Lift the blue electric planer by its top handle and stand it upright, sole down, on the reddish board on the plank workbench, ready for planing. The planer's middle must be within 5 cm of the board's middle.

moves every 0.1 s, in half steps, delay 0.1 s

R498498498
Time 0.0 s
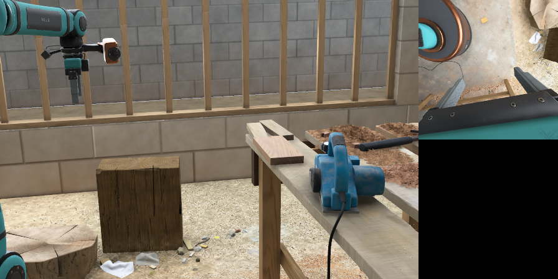C515 R399575663500600500482500598110

R507498495
R523496488
R549496477500498498500
R576494466498496498500
R599494454494492495500
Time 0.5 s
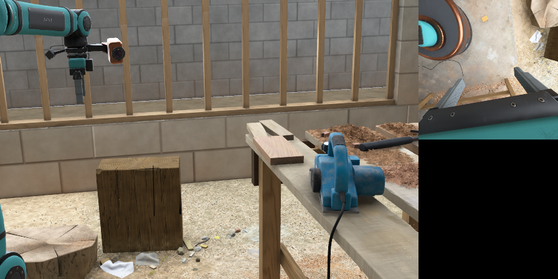C515 R406575660500600500481500598110

R614494448491488493500
R623494443487484491500
R627492441483482488500
R631492441481478486500
R631492441481478486500
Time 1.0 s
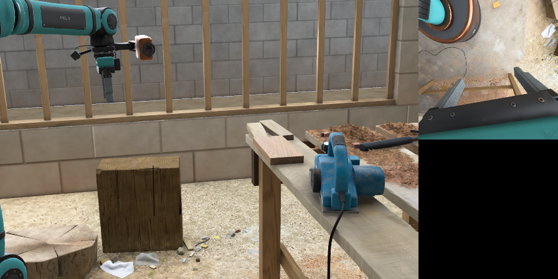C515 R432574649506599491470511595110

R631492441481476486500
R629492439481476486500
R629492441482476484500
R629492441482476484500
R631490441482478484500
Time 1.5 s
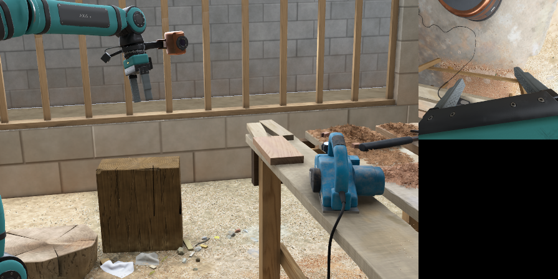C515 R460573637518596480456526586110

R631490441481476486500
R633490442481476486500
R631490441481476486500
R631492441482476484500
R631492443480476484500
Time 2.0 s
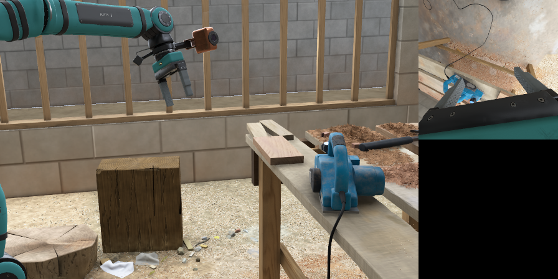C515 R488571625531591472445541573110

R631490443482476484500
R630488445481476486500
R631490443481478486500
R631490443481476486460
R633492444482476484460
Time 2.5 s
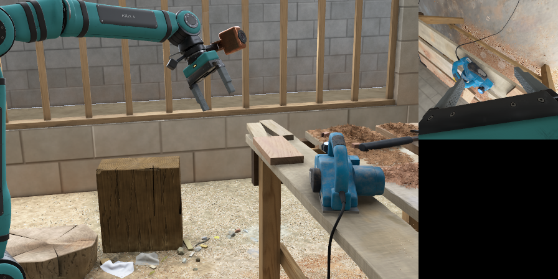C515 R517570613544583466438556556100

R630492445482476484460
R630494445482476484500
R630496445481476486500
R630500445481476486500
R630504445481478486500
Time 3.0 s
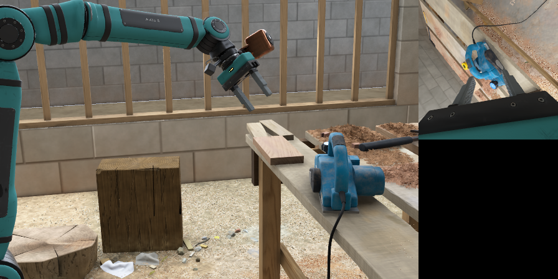C515 R545570602558574465436568536060

R628508445485480488500
R626514445487484491500
R618524448491488493500
R606532453495492493500
R582536462
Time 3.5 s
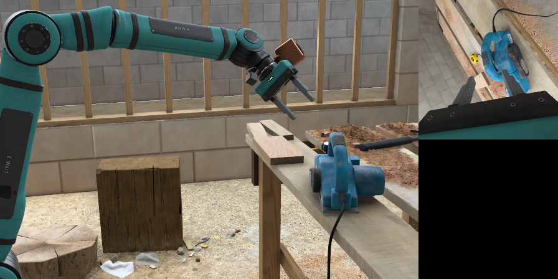C515 R572574590566567465437574523060

R557532474
R530522485
R513512491
R502502496
hold
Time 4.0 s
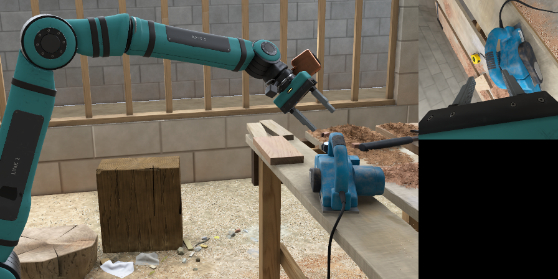C515 R580579587567566466438575522060

hold
hold
hold
R498496498
R496494498
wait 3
R500500498
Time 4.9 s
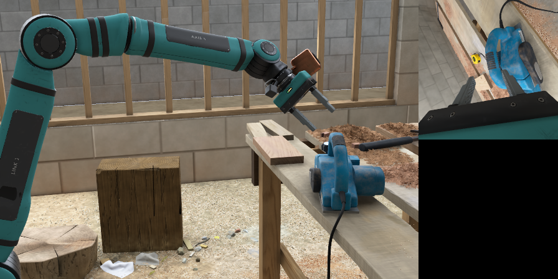C515 R579579587567566466438575522060

R505510494
R511524489
R522544484
R530560479
R541566476
R545562475
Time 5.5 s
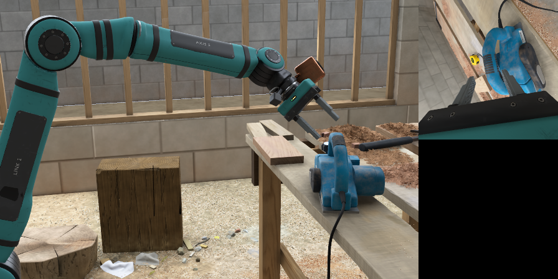C515 R584587584567566466438575522060

R541546476
R535536477
R526524483
R519518488
R513510493
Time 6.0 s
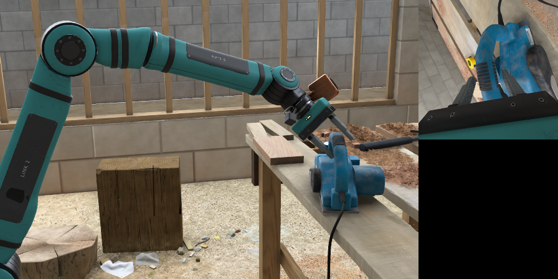C515 R592597580567566466438575522060

hold
hold
R498496498500500500460
R498498498500500500460
R498498498500500500460
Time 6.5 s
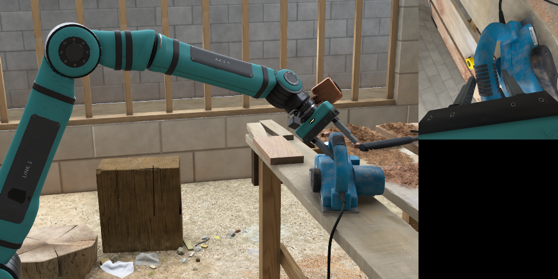C515 R593598579567566466438575522036

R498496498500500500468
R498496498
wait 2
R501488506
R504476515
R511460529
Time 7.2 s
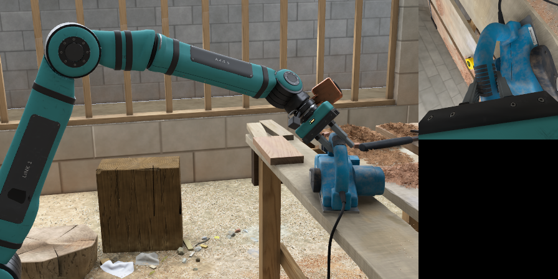C515 R593598579566567466437574523032

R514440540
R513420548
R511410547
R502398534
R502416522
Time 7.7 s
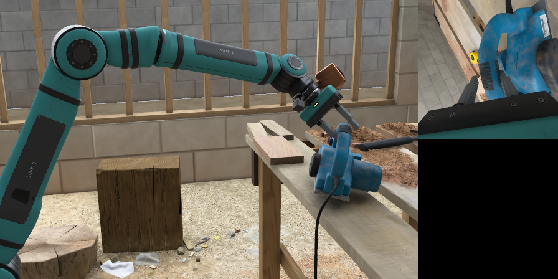C515 R597586588566566466437575522060

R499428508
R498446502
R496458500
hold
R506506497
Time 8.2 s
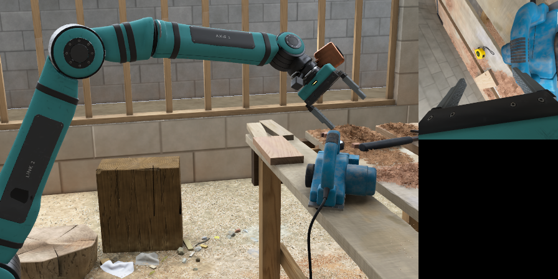C515 R596575589567566466437575523103

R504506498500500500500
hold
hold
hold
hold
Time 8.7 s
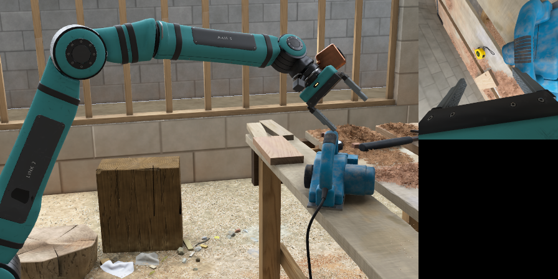C515 R597576589567566466437575523102

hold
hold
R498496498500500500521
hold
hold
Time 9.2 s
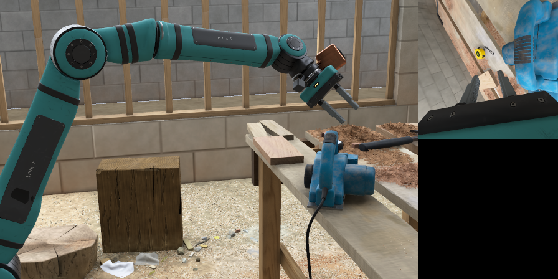C515 R597576589567566466437575523063

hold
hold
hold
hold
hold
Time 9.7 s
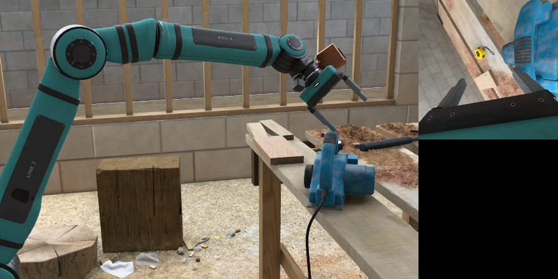C515 R597576589567566466437575523102

hold
hold
R484492502500502500460
R467486507500504500460
R446478512500508498470
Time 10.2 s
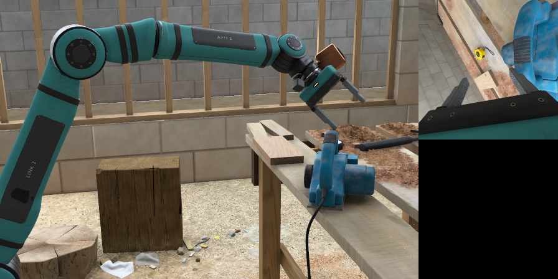C515 R595576590566566466438575523068

R430472517500512498500
R421470520500516500500
R418476519500518500500
R428502517500518500500
R443532510500518500500
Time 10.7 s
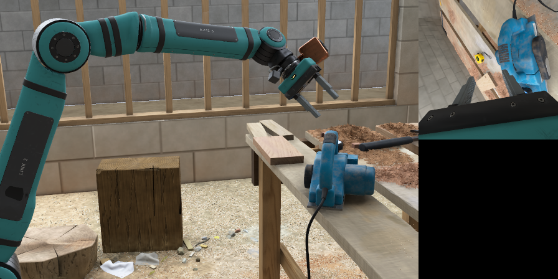C515 R579571594563566458441575530060

R470562503500516500500
R493576491498512502500
R516576480500508500500
R533570469
R544562462
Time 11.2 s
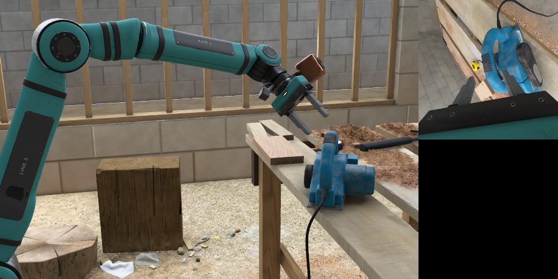C515 R578586592559566453444575534060

R547554459500500500500
R540546464
R531534471
R522524478
R516518484
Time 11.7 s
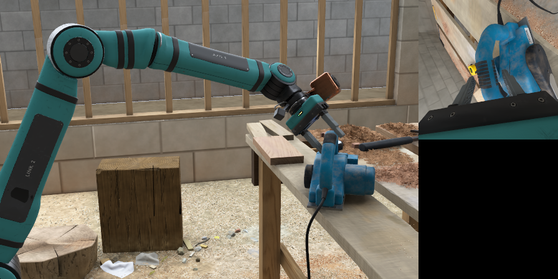C515 R587596585559566453444575534060

R511512489
hold
hold
R498496498500500500460
R498496498500500500460
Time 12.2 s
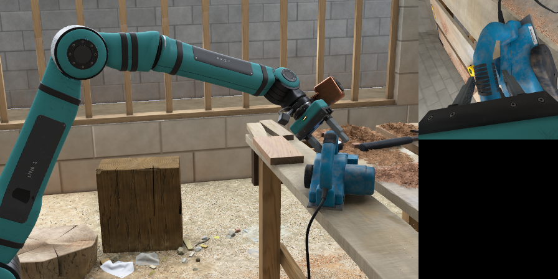C515 R588598584559566453444575534045

R498496498500500500460
R498498498500500500490
R498498498500500500490
R498498498500500500490
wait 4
R502488504
R507476513
R515460526
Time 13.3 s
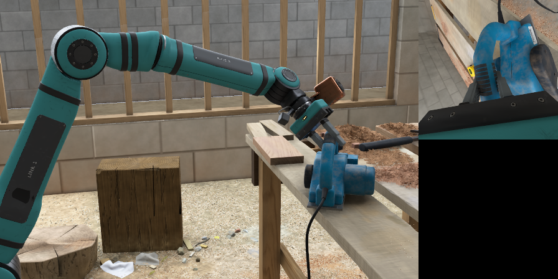C515 R589598584558566453444575535032

R522440537
R522420543
R520408540
R509392531
R502396518
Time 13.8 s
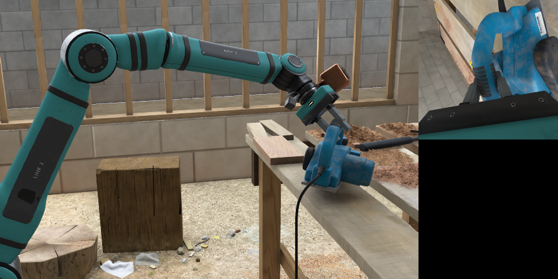C515 R594586592558566452443575534032

R497414508
R498438502
R498460500
hold
hold
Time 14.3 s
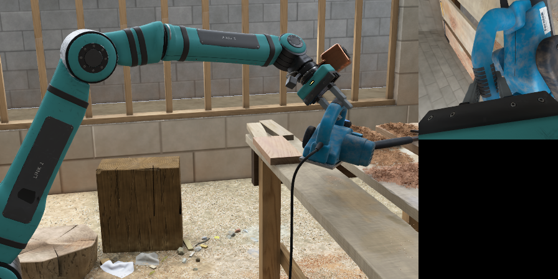C515 R594576593559565452444575534032

hold
hold
hold
hold
R494484499
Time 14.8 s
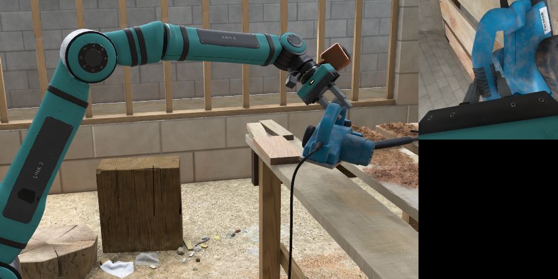C515 R594576593559565452443575534032

hold
hold
hold
hold
hold
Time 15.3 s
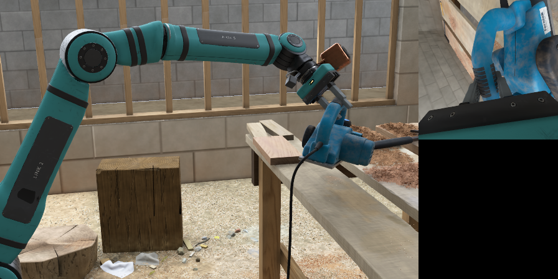C515 R594576593559565452444575534032

hold
R496484500504500500500
hold
R493484505
R490482517
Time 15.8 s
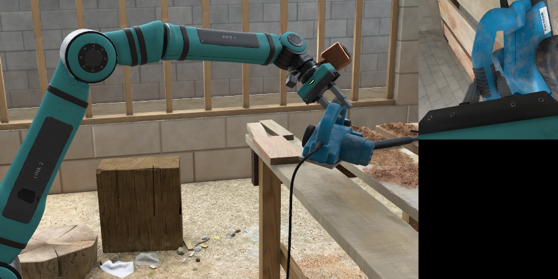C515 R594575593559566453443575534032

R486478537502498498500
R482474554502496500500
R480470572502490498500
R476470592502484498500
R473472608502480498500
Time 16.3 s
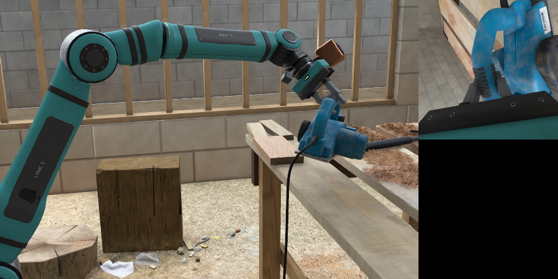C515 R592573605561566456442575531032

R469472619502476498500
R467474623502474500500
R469478625502474500500
R468480627502474500500
R468484627500474500500
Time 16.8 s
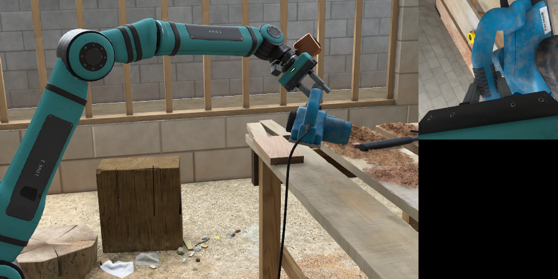C515 R586571632568566468437575520032

R468488627502474498500
R466492627502474498500
R467496625502474500500
R466500627500474500500
R467502621500476500500
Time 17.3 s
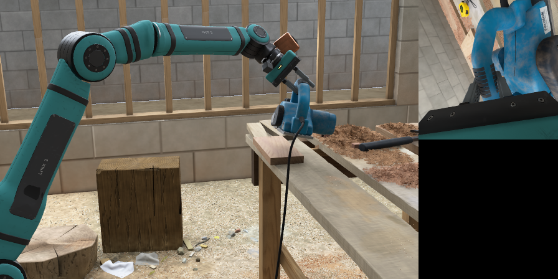C515 R580572660573566483434575507032

R468504615500478500500
R471504602500482500500
R475502586502486500500
R479498566
R483498546
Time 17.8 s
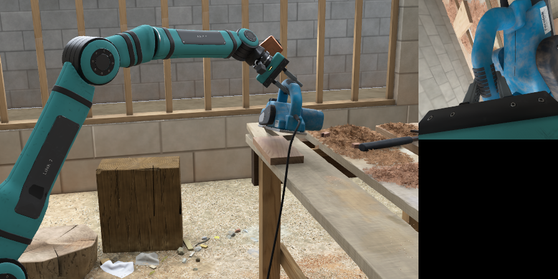C515 R575576682575565492434575499032

R487494527
R493488513
hold
hold
hold
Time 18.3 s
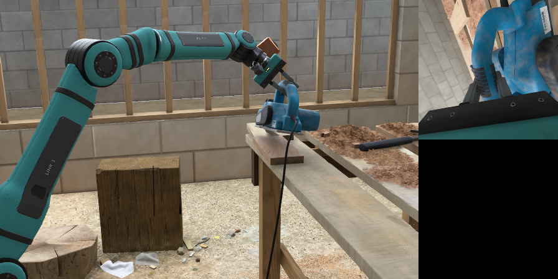C515 R574577685575566492434575498032

hold
hold
hold
hold
hold
hold
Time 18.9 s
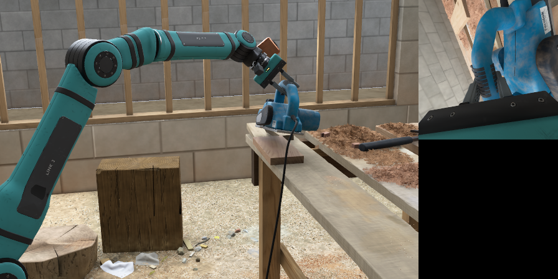C515 R574577686575565492434575498032

R494494497
R494506497
R492518497
R490522495
R487518489
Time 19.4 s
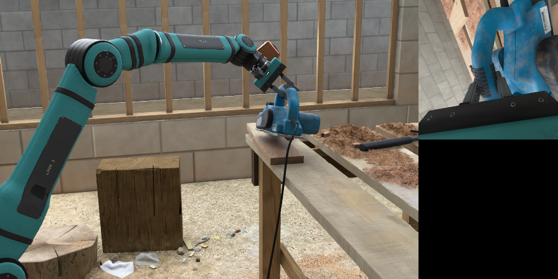C515 R574582685576565492435576499032

R482514484
R478512480498498504500
R476514477
R476518477
R476518477
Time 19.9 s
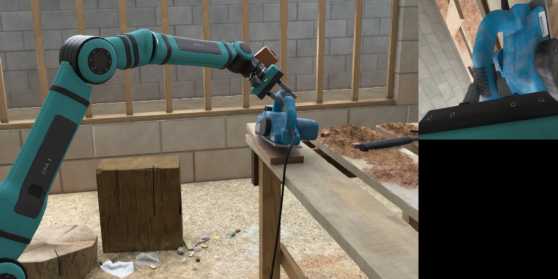C515 R571587681576565494435576501033

R476518477
R478522478
R480520480
R482516482
R485508488
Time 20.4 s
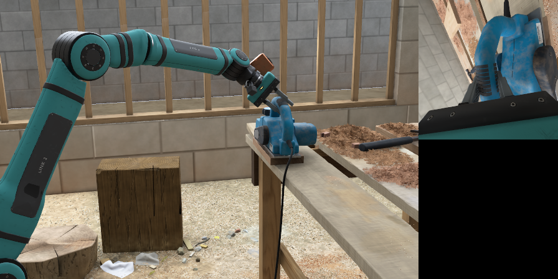C515 R567591677576565494435576500034

hold
R496506496
hold
hold
hold
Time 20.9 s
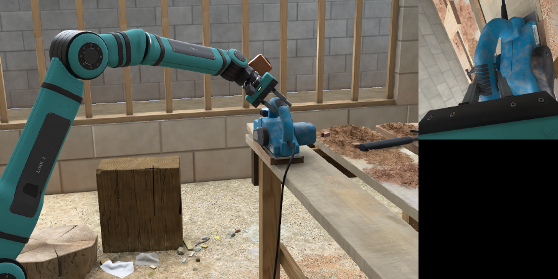C515 R567591677575565494434576500033

hold
hold
hold
hold
hold
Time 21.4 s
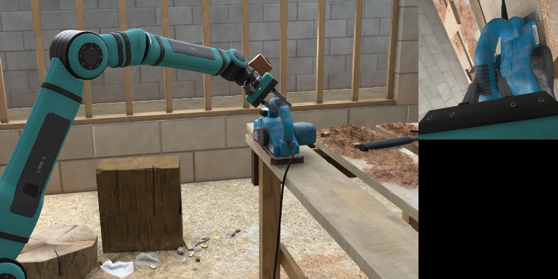C515 R567591677575565494434576500033

hold
R499512494494500501526
hold
hold
hold
R498496500
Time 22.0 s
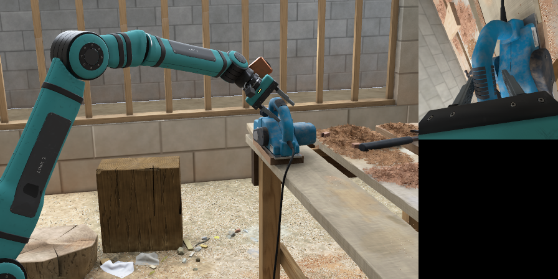C515 R567593676575566493434575499059

R490488499
R478476500
R460456502
R443440502500500500540
R433422505500500500540
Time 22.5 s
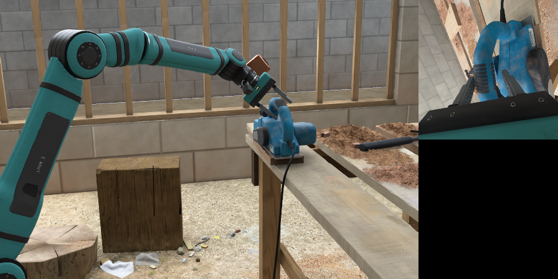C515 R563589677575566492434575498059

R431408505500500500540
R437394505500500500525
R447388503
R458392502
R466402500
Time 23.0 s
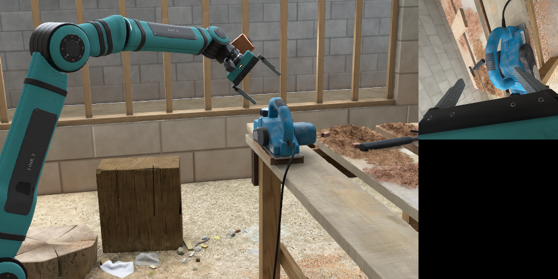C515 R550569678575566492434575498110

R476422499
R482442498
R490466499
hold
hold
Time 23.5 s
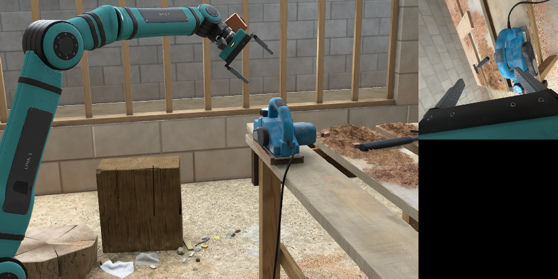C515 R545555679575566492434575498110

R498498498
hold
hold
hold
hold
